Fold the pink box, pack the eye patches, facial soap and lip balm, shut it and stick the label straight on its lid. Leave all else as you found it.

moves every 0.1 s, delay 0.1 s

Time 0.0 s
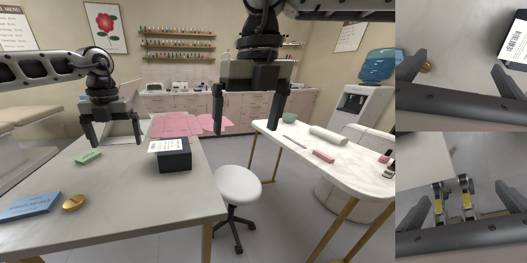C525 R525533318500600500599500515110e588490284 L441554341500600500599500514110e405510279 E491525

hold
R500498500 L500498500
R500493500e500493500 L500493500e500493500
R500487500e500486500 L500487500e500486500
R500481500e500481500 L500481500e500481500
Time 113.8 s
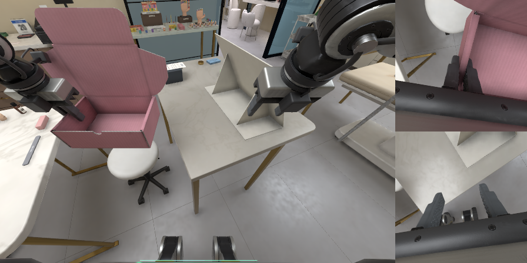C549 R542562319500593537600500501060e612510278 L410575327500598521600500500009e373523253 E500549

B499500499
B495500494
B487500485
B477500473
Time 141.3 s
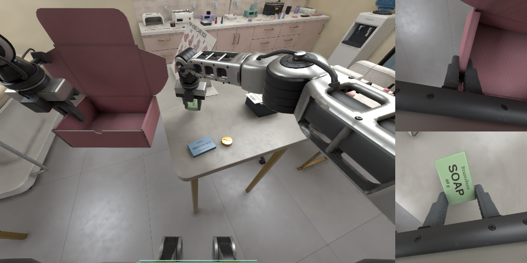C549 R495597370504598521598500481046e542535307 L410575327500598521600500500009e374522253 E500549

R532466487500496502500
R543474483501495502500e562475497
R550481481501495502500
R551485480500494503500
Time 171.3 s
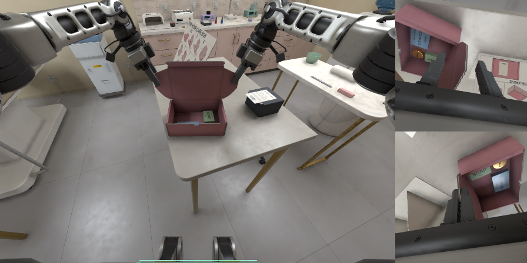C549 R534572376465593505481498402002e578524305 L461572376535594507477501597053e420523304 E500549

hold
L500500500500500500460
L500500497500500500460
R500500501 L500500495500500500468
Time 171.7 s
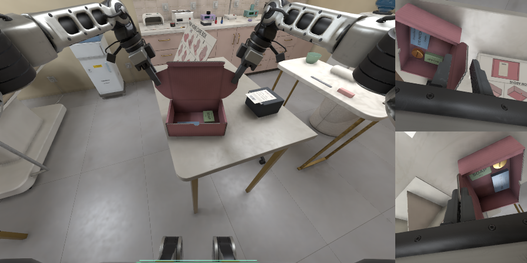C549 R534572376465593505481499402002e578524305 L462572376535594507477501597017e420523304 E500549

R500500501500499500500 L500499494
R500500500500501500500 L500500494500497500500
R499500495501513500500 L502500492500486500500
R497500490501525500500 L504500490501475500500
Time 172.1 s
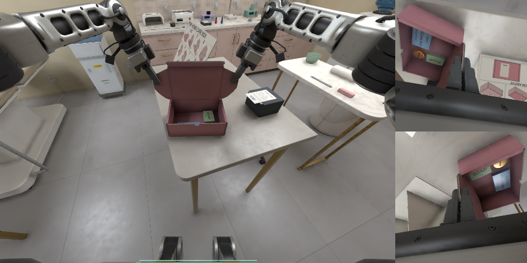C549 R534572376465593506478499402002e578524305 L462572374534593509473501596002e417523302 E500549

R495500488501530500500e527486487 L506500488501470500500e480484486
R494500488501531500500 L507500489501468500500e487482489
R493500489501531500500 L508500489501468500500
R492501489501531500500 L508500490501469500500
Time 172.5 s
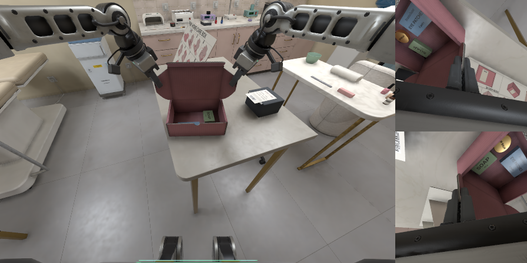C549 R532572371472593524438501422002e589519300 L464572369527593525433499574002e408517297 E500549

R491501490503531501500 L509501490502469499500
R490503490504530502500 L510502491504469499500
R490503490506530502500 L511503491506470498500
R489503490507530503500 L511503491507470497500
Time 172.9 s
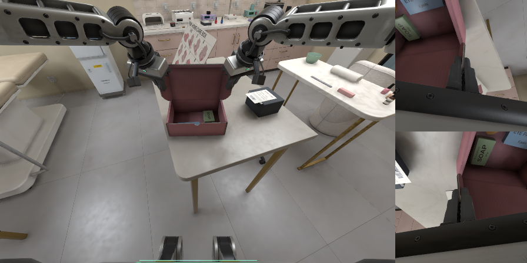C549 R528572367484591539409503458002e590513297 L468573365513591540407497536002e408510295 E500549

R489504491507530504500 L511504492507470497500
R489506492509528505500 L511505492509472496500
R492509491513522505500 L508509491514478496500
R496512489518514504500 L505511489518486497500
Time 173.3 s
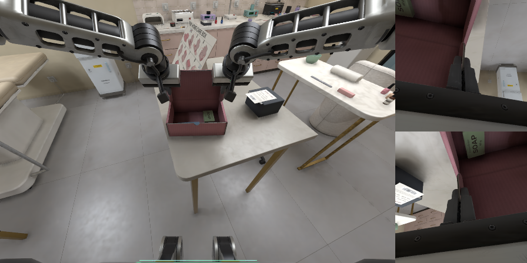C549 R523575363499583555400499500002e585508298 L473575361497583555400500494002e415505296 E500549

R499514488520506502500 L502513489520494499500e506502504
R502515489521500500500 L499515489521500501500
R503517490522496498500e499517506 L498516490522504503500
R503516492520496497500 L498515492520505504500
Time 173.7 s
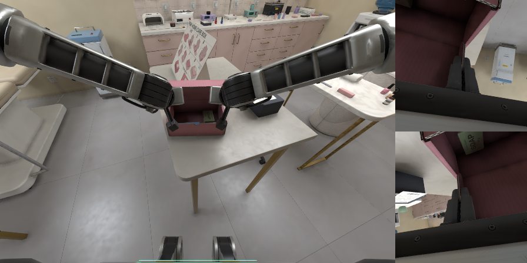C549 R523581357500561579400496504002e584511300 L474581356495562579401504490002e418507299 E500549

R502510496512498498500 L499509495512503502500
R501503499
hold
hold
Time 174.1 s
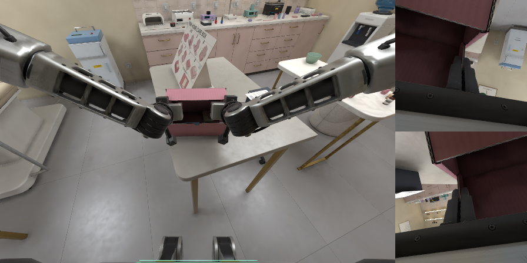C549 R524584356498549587400498500002e584517302 L473584354496549587400502494002e419513301 E500549

R500500501500500500540
R500500501500500500540
R500500500500500500540
R500500500500500500525
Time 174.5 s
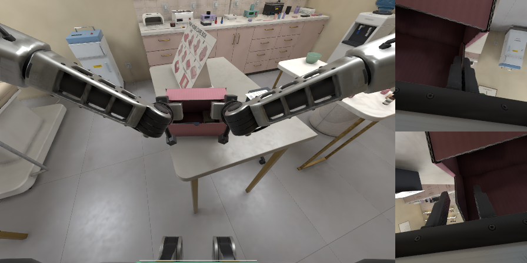C549 R524584356498549587400498499042e584517302 L473584354496549587400502494002e419513301 E500549

hold
hold
R500499497
R500491484
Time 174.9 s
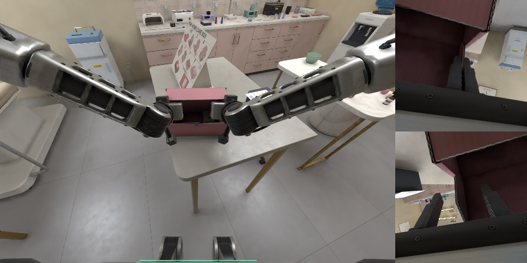C549 R524584356498549587400498499066e584517301 L473584354496549587400502494002e419513301 E500549

R503483471499500499500e506485493
R520483474492500496500e519476483
R535487485484498492500e534471471
R535487495481489488500e536469463
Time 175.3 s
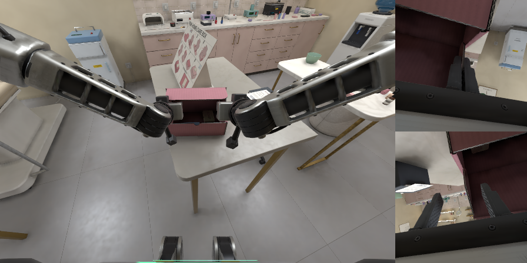C549 R530578346500556583400502499066e589511298 L474584354496549587400502494002e419513301 E500549

R525484500482478484500
R513482504486472484500
R504482505490469485500
R500483505492469486500e500480484
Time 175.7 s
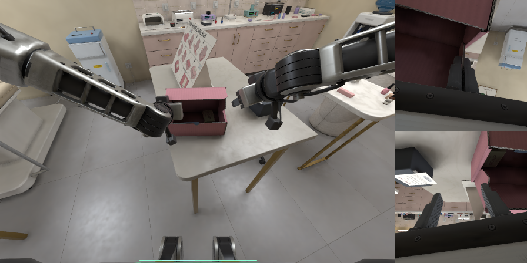C549 R539571346490575566409520464066e601498283 L473584354496549587400502494002e419513301 E500549

R498484504493471487500e500488490
R498485504494472488500e506505498
R499485504493471487500e510519505
R499484504492468485500e505520511
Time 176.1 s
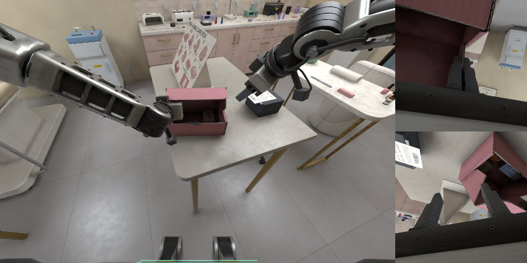C549 R538563348480584551438530427066e603494278 L474584354496549587400502494002e419513301 E500549

R495483505491465485500e492510516
R489482506491464484500
R476484506493468486500
R460490507496481492500
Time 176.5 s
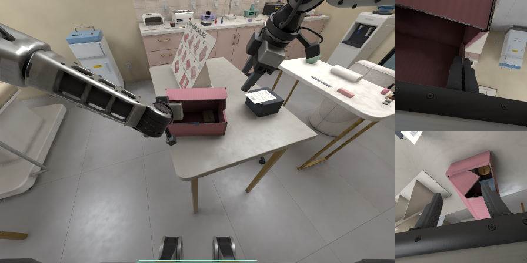C549 R534556351480594528490527404066e600499284 L473584354496549587400502494002e419513301 E500549

R450498507498492496500
R450504506
R462509505
R481516503
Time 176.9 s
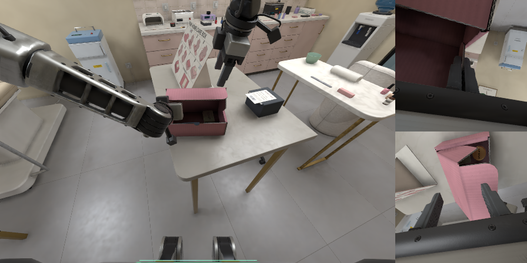C549 R514555353482596523503524403066e582498295 L474584354496549587400502494002e419513301 E500549

R495516501
R500509500e500500500
hold
hold
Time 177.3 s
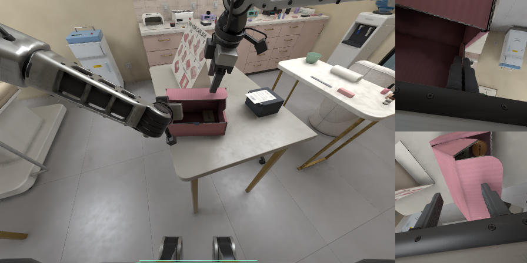C549 R511561354482596523503524403066e578499297 L473584354496549587400502494002e419513301 E500549

hold
L500500500501500500528
hold
hold
hold
